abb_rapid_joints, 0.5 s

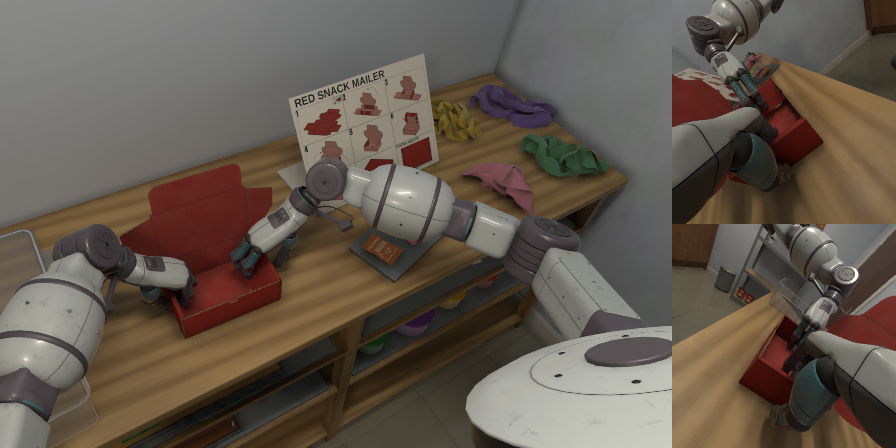R joints 86 35 -65 83 98 -61 -54, 779 -36 44, 8 13 -99, 3 99 14, 53, tips 21 22 153, 30 96 155, 6 95 155. L joints 93 41 -75 76 107 -67 -71, 794 175 23, 8 0 -100, 10 100 1, 3, tips 21 -51 151, 29 -75 153, 5 -75 154. Torso joints 461. Base. Camera 115 306 1034, 52 -41 -75, -53 -84 10
T_ROB_R: MoveAbsJ [85.7,34.6,-65.2,83.3,97.5,-60.7,-54.4], vmax, fine, tool0;
T_ROB_R: g_MoveTo 52.6;
T_ROB_R: Set_thumb [21.4,22.2,153.1];
T_ROB_R: Set_index [29.9,95.6,154.8];
T_ROB_R: Set_middle [5.6,94.8,154.8];
T_ROB_L: MoveAbsJ [93.0,41.2,-75.3,76.2,106.6,-67.0,-71.5], vmax, fine, tool0;
T_ROB_L: g_MoveTo 3.5;
T_ROB_L: Set_thumb [21.3,-50.9,151.2];
T_ROB_L: Set_index [29.3,-74.9,153.2];
T_ROB_L: Set_middle [4.9,-74.6,153.7];
Set_torso [460.8];
Set_base [0.0,0.0,0.0];

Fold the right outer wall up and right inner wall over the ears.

T_ROB_R: MoveAbsJ [89.3,31.7,-68.8,80.0,92.3,-64.4,-50.2], vmax, fine, tool0;
T_ROB_R: g_MoveTo 51.3;
T_ROB_R: Set_thumb [21.5,22.0,153.1];
T_ROB_R: Set_index [29.9,93.2,153.8];
T_ROB_R: Set_middle [5.6,93.8,153.8];
T_ROB_L: MoveAbsJ [92.9,41.0,-75.5,76.0,106.4,-67.1,-71.7], vmax, fine, tool0;
T_ROB_L: g_MoveTo 0.0;
T_ROB_L: Set_thumb [22.3,-73.0,141.3];
T_ROB_L: Set_index [29.2,-58.7,147.3];
T_ROB_L: Set_middle [5.2,-70.7,152.4];
Set_base [0.0,-0.1,0.0];
